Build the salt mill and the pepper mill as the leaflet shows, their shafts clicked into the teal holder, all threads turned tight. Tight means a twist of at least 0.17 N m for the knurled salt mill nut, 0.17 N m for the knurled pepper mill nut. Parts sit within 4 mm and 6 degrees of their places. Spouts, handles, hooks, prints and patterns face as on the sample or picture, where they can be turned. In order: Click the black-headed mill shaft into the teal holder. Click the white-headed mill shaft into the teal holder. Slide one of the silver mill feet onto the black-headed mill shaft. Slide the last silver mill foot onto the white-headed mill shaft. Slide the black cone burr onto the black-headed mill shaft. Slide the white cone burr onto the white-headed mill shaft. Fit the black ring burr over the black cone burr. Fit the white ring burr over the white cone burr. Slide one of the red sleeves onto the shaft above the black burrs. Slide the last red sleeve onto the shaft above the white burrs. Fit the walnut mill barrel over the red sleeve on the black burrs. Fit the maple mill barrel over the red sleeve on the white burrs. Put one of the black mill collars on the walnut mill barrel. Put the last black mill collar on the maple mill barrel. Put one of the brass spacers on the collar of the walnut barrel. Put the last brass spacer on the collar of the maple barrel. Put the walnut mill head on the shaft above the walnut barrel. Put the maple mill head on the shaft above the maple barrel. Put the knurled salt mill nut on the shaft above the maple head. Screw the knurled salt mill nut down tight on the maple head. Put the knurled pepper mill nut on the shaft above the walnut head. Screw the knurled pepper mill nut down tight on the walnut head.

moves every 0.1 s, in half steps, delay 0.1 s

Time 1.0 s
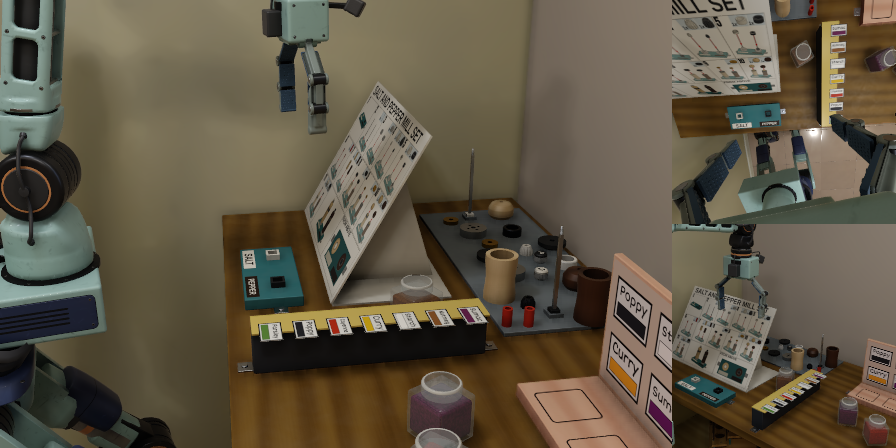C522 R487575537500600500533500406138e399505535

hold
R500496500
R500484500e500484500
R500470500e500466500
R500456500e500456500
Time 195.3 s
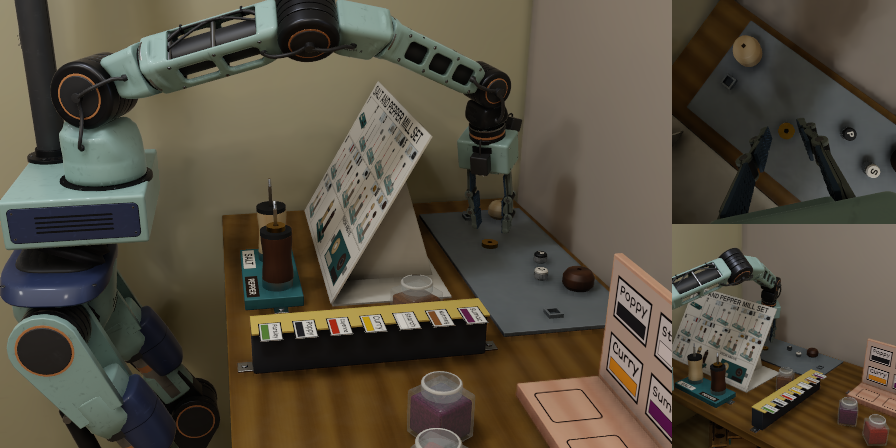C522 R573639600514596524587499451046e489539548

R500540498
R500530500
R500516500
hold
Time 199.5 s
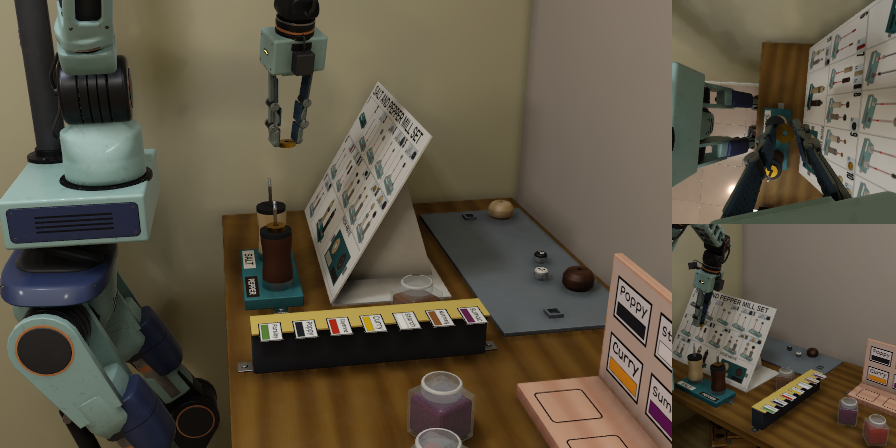C522 R474592582488596524588499548030e420489516

R473552494
R494532499498496500500
R500510500
hold
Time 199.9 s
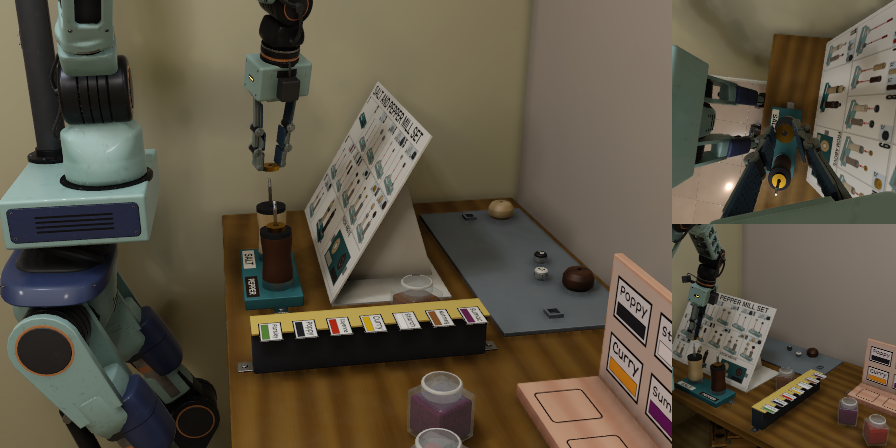C522 R470600582486596523586500552030e422490515

hold
hold
R500512498502500500500
R498526498504500499500
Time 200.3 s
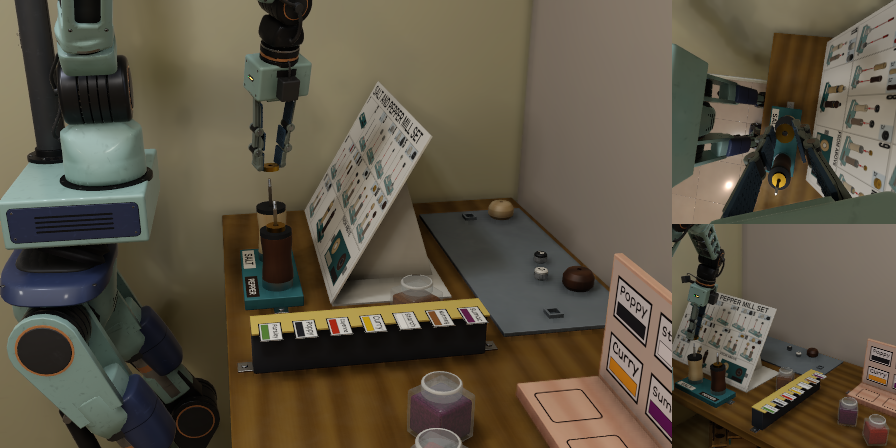C522 R470600582486596523586500552030e422490515

R498532498
R500534498
R500538500
R502542500
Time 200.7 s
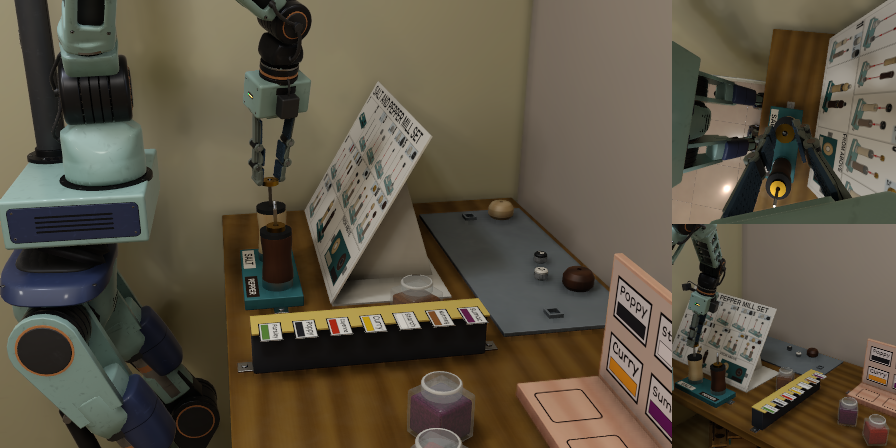C522 R470607581486596525586499552030e425492514

R502542500
R502536498
R502526498
R502516498
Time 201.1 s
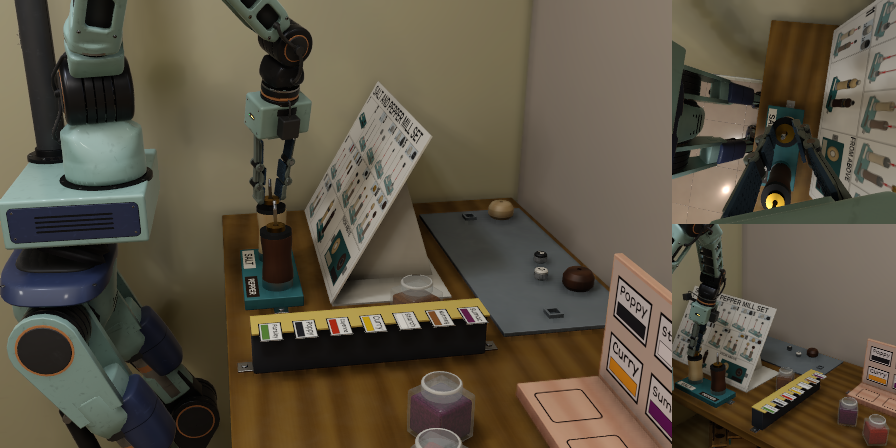C522 R470616581486596525586499552030e432493515

R502508500
hold
hold
R502504500500500500513
hold
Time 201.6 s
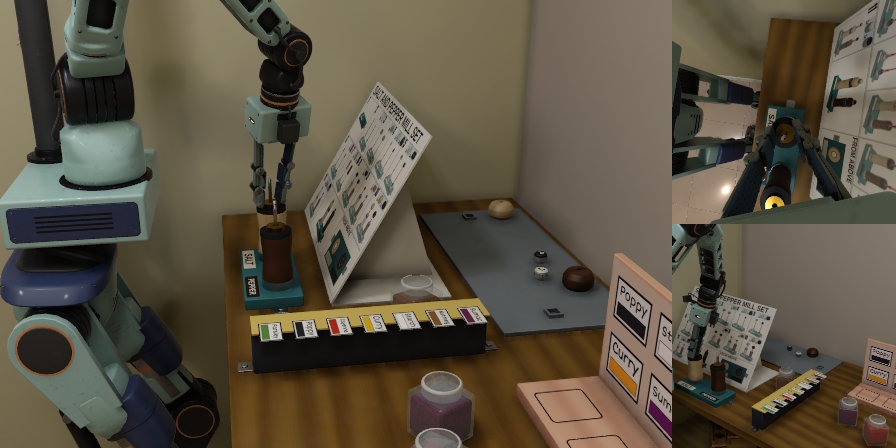C522 R470617581486596525586499552030e433494515

hold
hold
R498488500
R498466500
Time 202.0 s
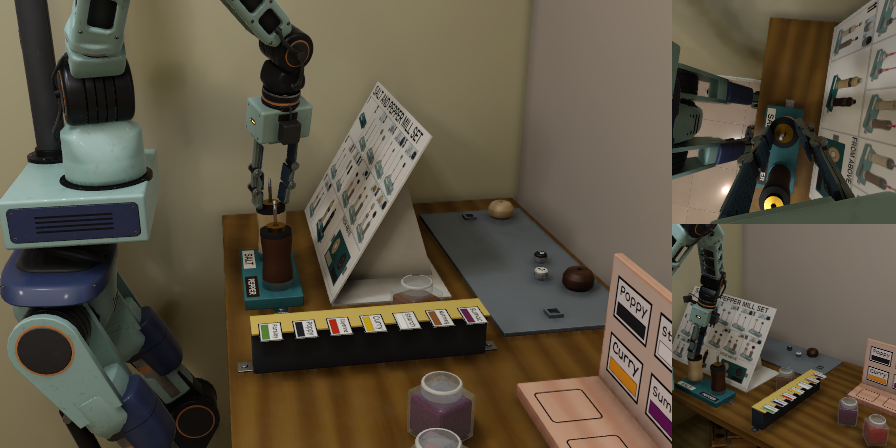C522 R470617581486596525586499552042e433494515

R504438499502504500524
R512416498502508502500
R532410495502512502500
R557420492505518503500
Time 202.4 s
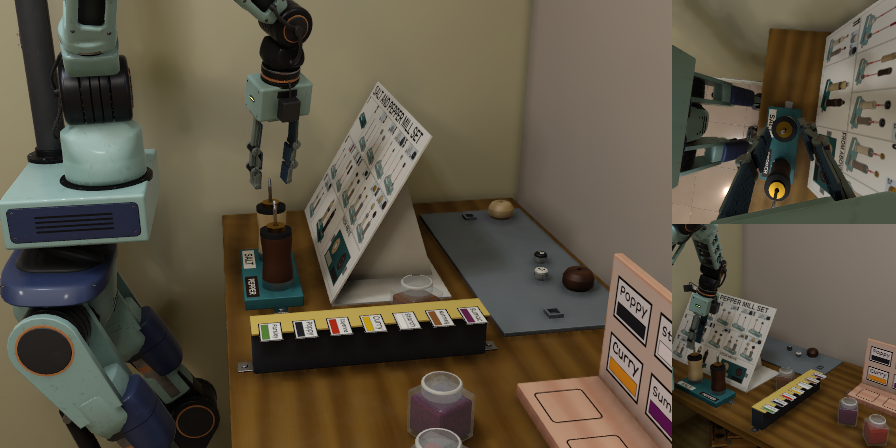C522 R472602581487596526588498548058e422491514

R579428489505522503500
R587434486507524503500
R587440487507526503500
R591442485506528501500
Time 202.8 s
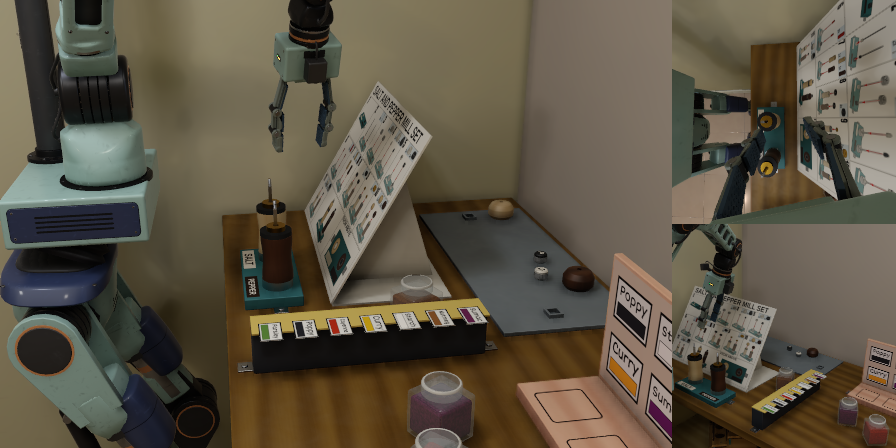C522 R487589579490595531594499535067e424491514

R593442487506528501500
R595442486506530501500
R595450484506530499500
R597458484506530499500
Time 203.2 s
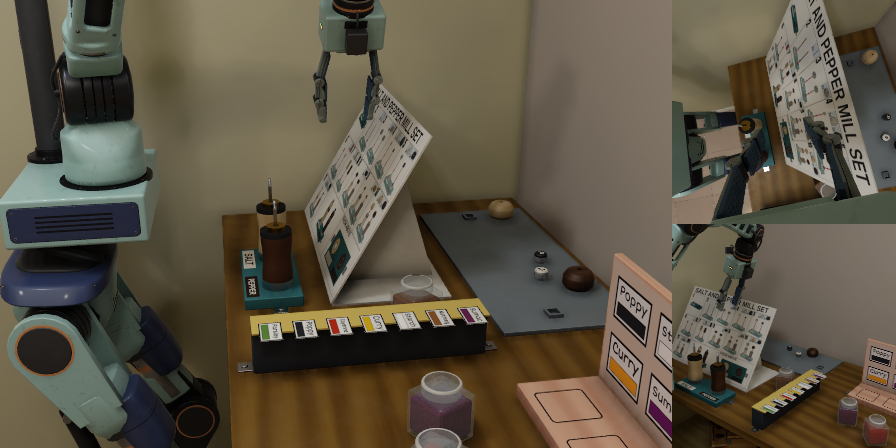C522 R507576575495593537599500514067e431493515

R602466481506532499500
R602478481506532497500
R606490481508532497500
R604506479508532497500
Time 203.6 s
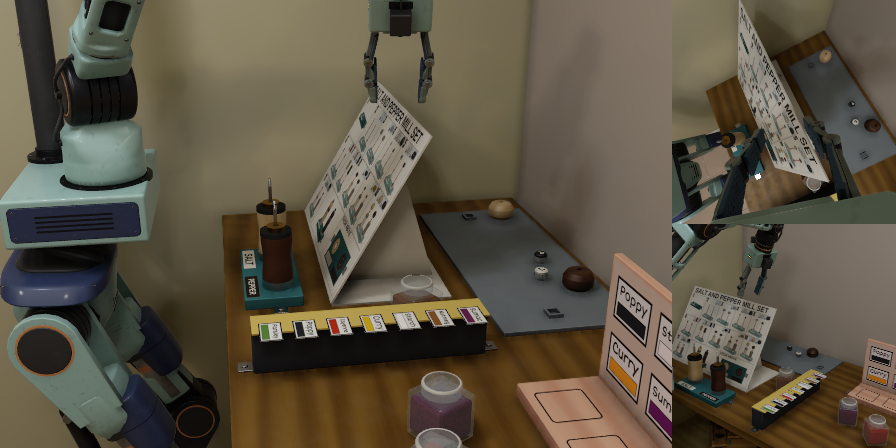C522 R531569571505591541599500488067e445498517

R606524477508534497500
R600538478505534495500
R594550476505532495500
R586560480505532495500
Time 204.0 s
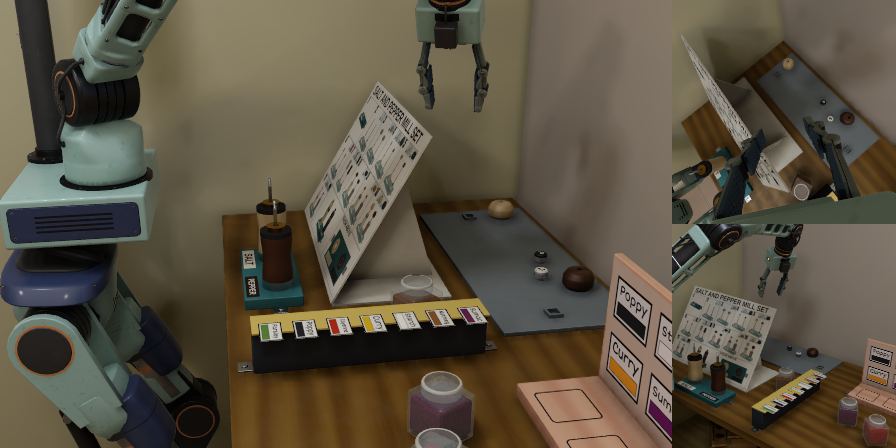C522 R550573566515589543595500468067e454505518

R582570478505532493500
R576576479505532493500
R574576479505532493500
R572578482505532493500
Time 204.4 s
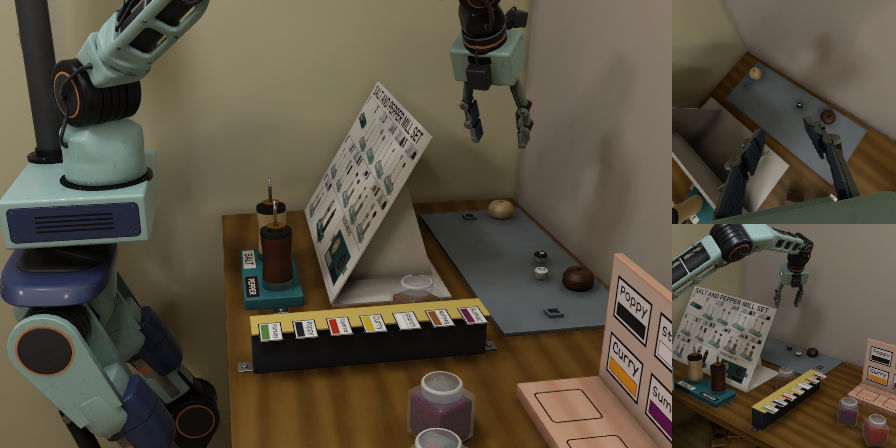C522 R568588562527587542585500447067e464514518

R572582480505530493500e536552499
R570582480505528493500e538556501
R572584480505528493500
R570584482503528493500
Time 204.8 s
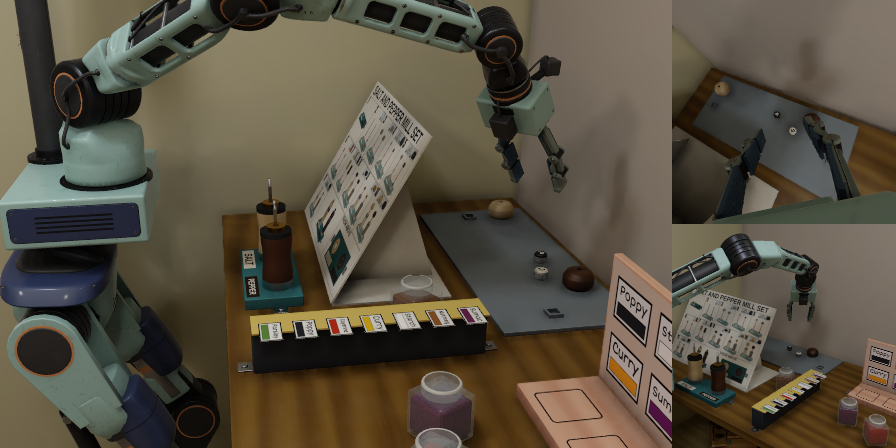C522 R586608557540584538569500428067e475528519

R562584483503526493500
R556586484503524493500
R542582486501518496500
R521572495499512496500
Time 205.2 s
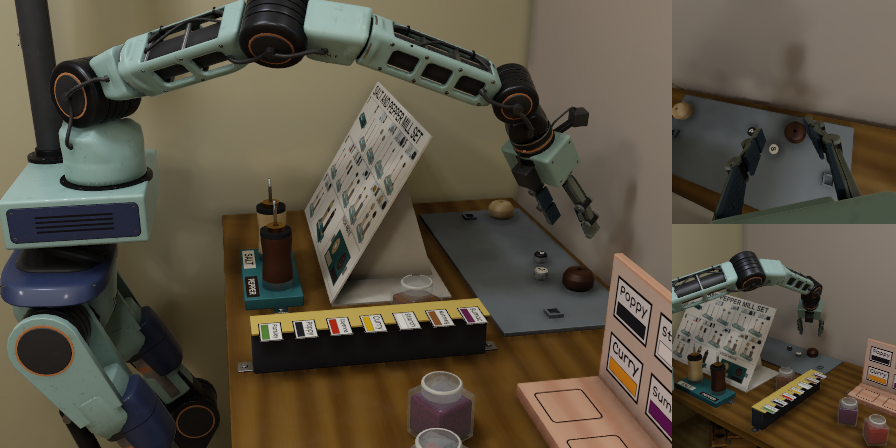C522 R597624554548582533556500417067e481538522

R506548499499508496500
R500520498
R500504498
hold
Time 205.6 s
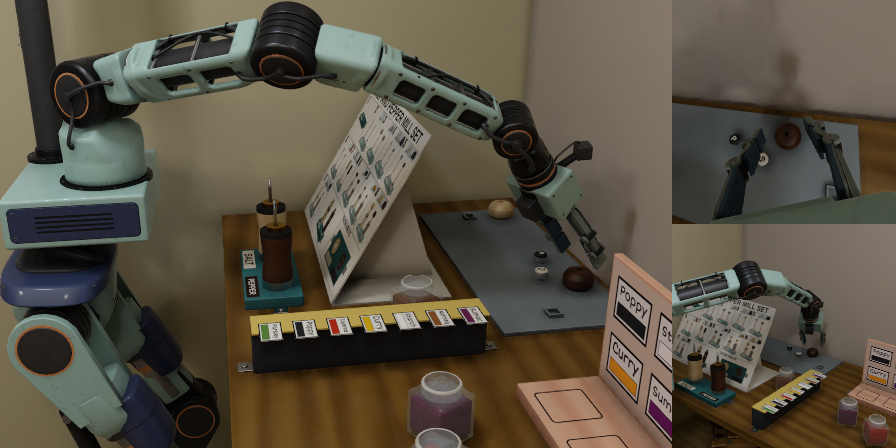C522 R600634553551581530551499414067e483544524

hold
R500526500
R502552502
R502560502
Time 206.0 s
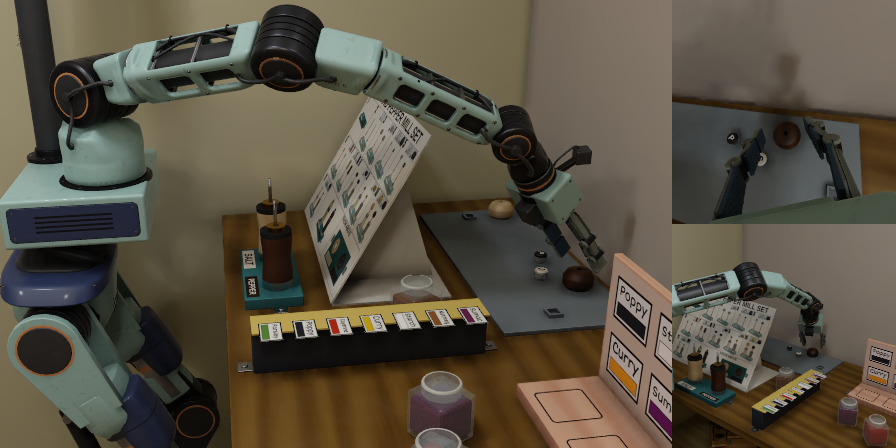C522 R600640553551581530551499414067e484548524

R500546500
R500524500
R500510500
hold
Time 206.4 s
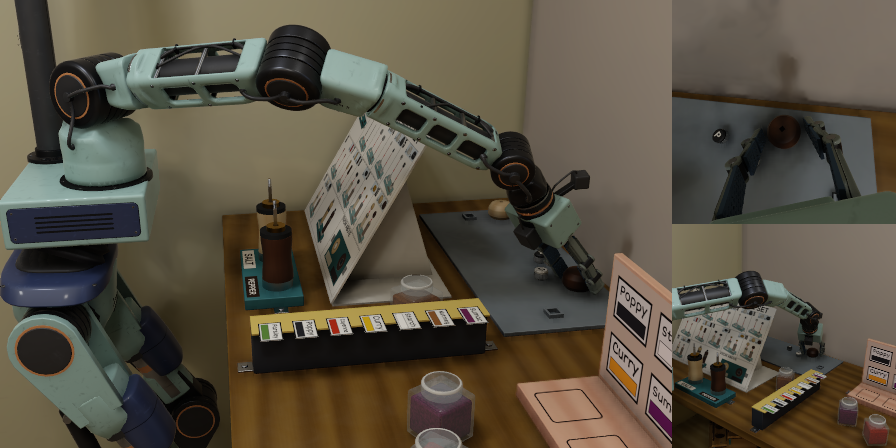C522 R600646553551581530551499414067e485552524

R500500500500500500479
hold
hold
hold
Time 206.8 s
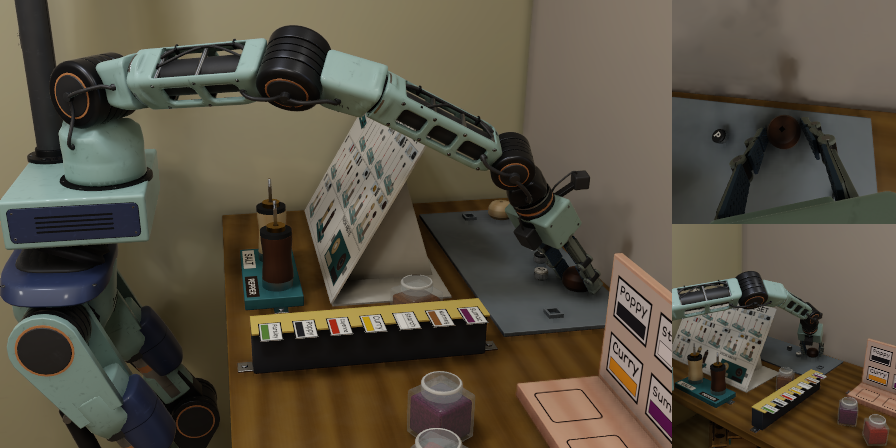C522 R600646553551581530551499414053e485552524

hold
hold
R500500500500500500494
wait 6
R498474500
R496444501
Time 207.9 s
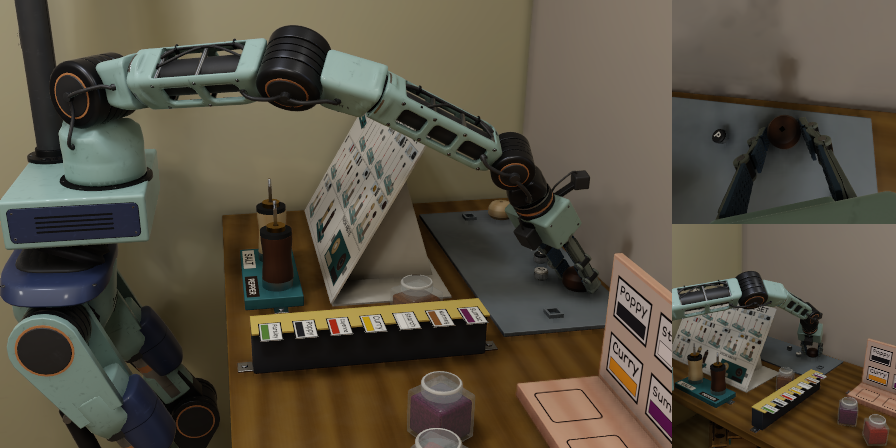C522 R600646553551581530551499414051e485552524

R486418500500496502500
R474408500500494502500
R458400500500490500500
R444404502500488500500e448424465
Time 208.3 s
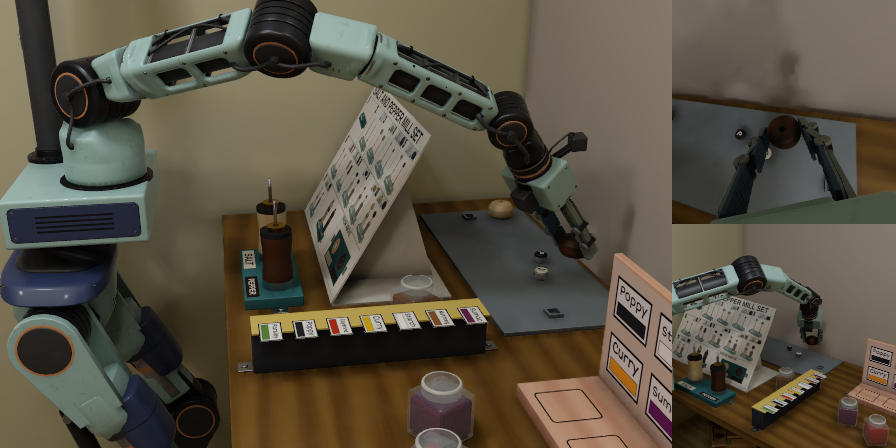C522 R596628553550581531553499416051e481540522

R436408501500488502500
R434412501502488502500
R434412501500486502500
R430412502500486502500
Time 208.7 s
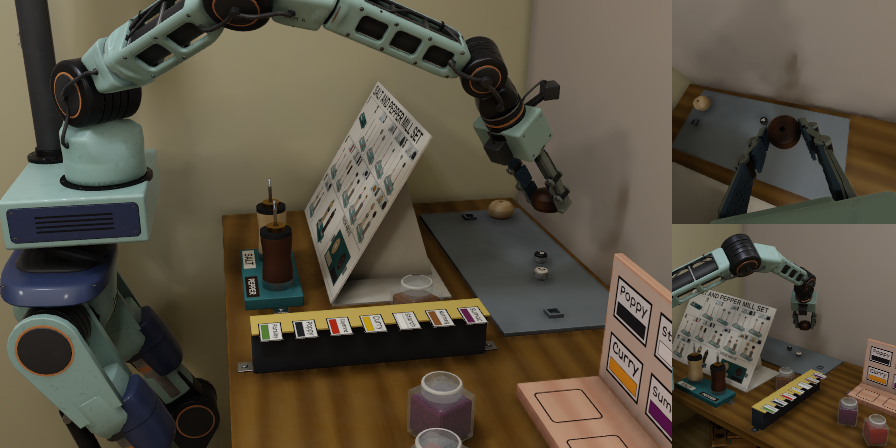C522 R583608553548581535560499420051e469523516

R432414502500486502500
R430412502502484502500
R427414500502484502500
R425416501500484502500
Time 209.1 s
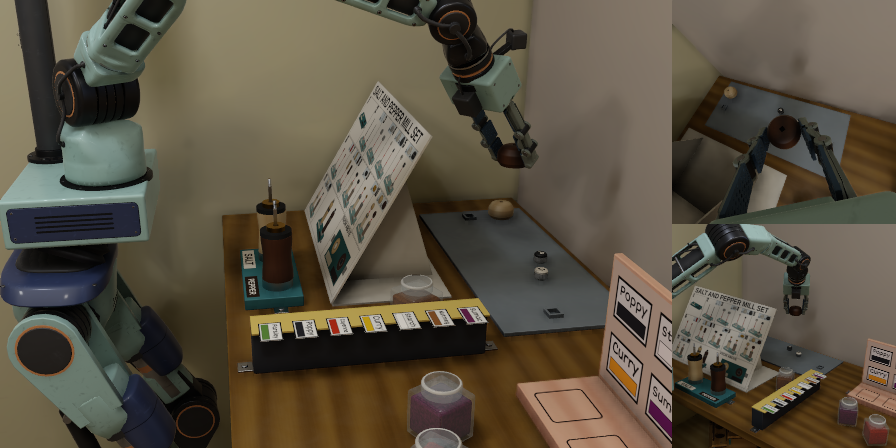C522 R568589554544581540568499427051e455510512

R421424501500484502500
R413432500500484502500e425464486
R405444500502484500500
R399456498502484502500
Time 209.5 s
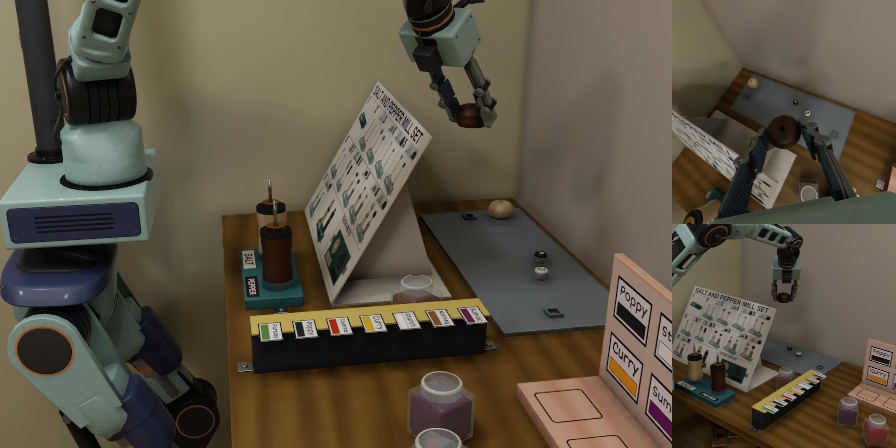C522 R550573554539581544576498435051e439500510

R395472499500484502500
R391488500500484502500
R389506498502484502500
R390520496502484502500
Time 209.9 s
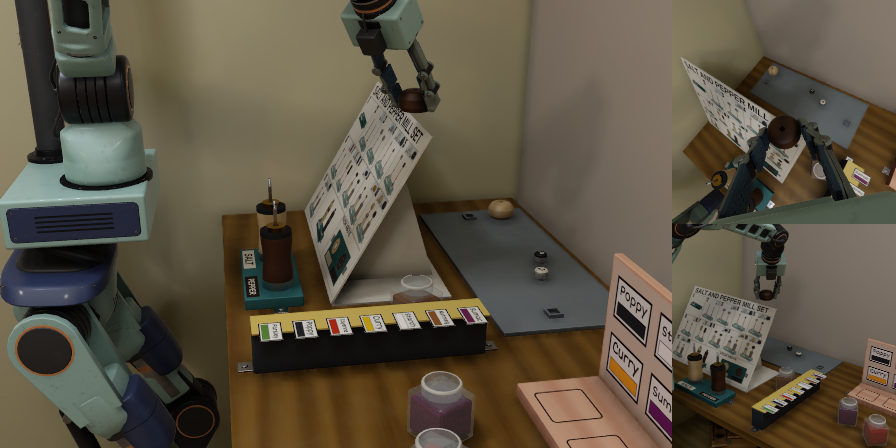C522 R527568553534581547582498443051e420493510

R394532495502484502500
R396540495500486502500
R398548494500486502500
R398550496500486502500
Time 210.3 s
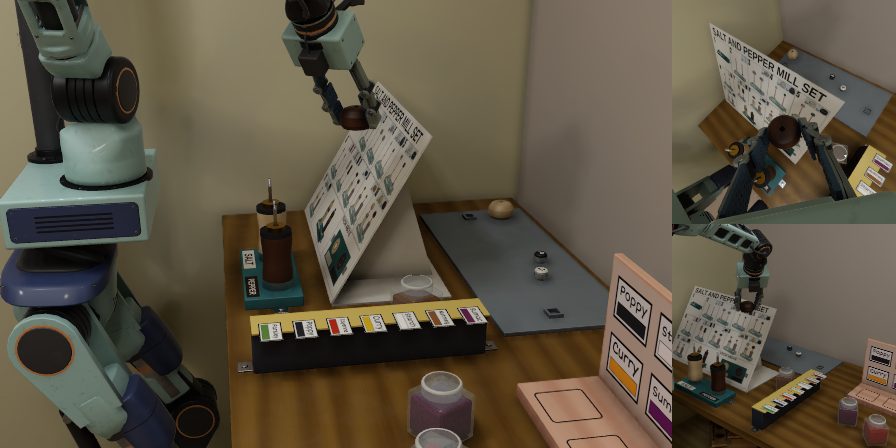C522 R504576552530581551588498452051e402494507

R402552496500486502500
R402556496500486502500
R408562495500488502500
R421564495500490502500
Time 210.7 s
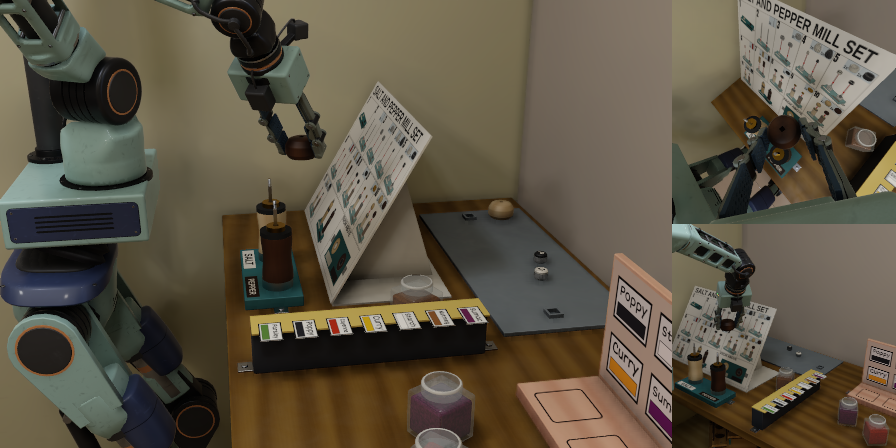C522 R480589552524581554592498461051e383501502

R449562497500492502500
R475556497
R494534499
hold
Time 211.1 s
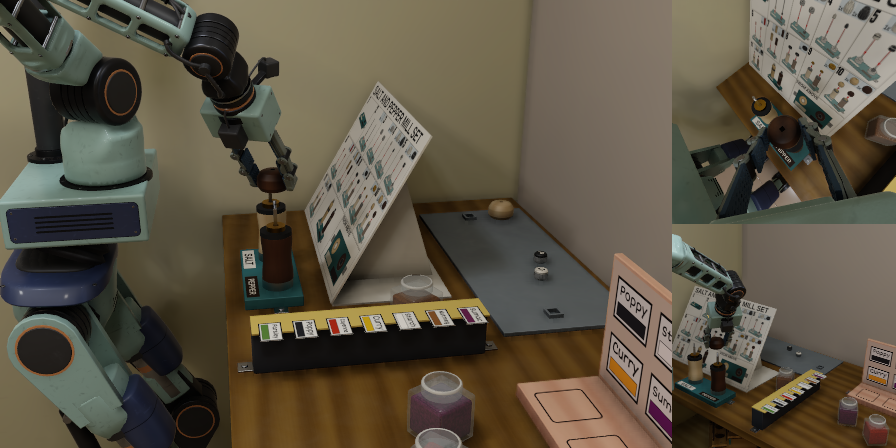C522 R473600551521581555594499465051e381504499

hold
hold
R501504496502498500500
R503508493502498498500
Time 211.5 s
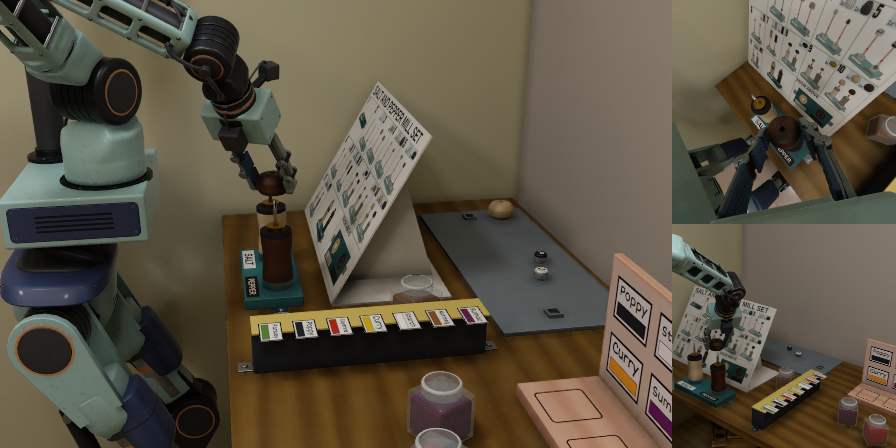C522 R473601551521581555594499465051e381504499

R503518493502498498500
R502528498
R502534498
R500534498
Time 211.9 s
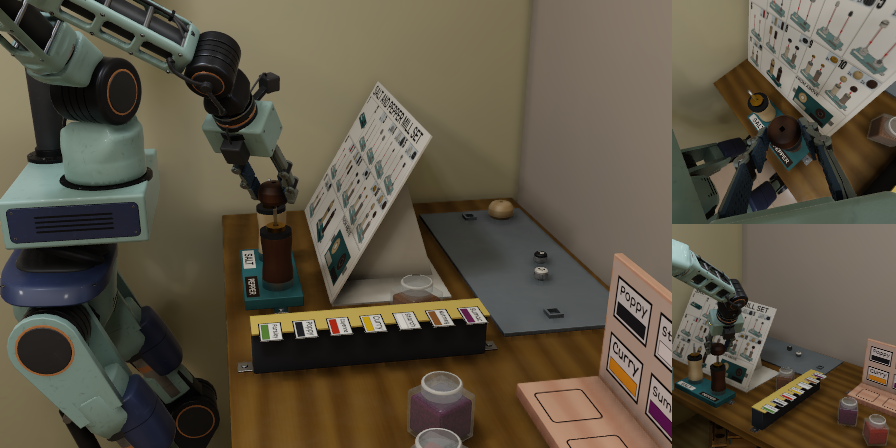C522 R474606550521580556594499466051e384507495

R498536500
R500538500
R500530500
R500520498
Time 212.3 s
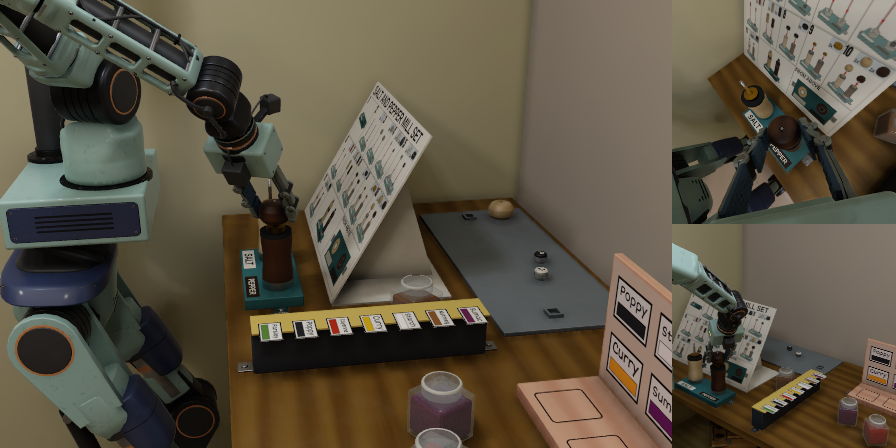C522 R474613550521580556594499466051e387509492

R500510498
hold
hold
R500504500498500500514
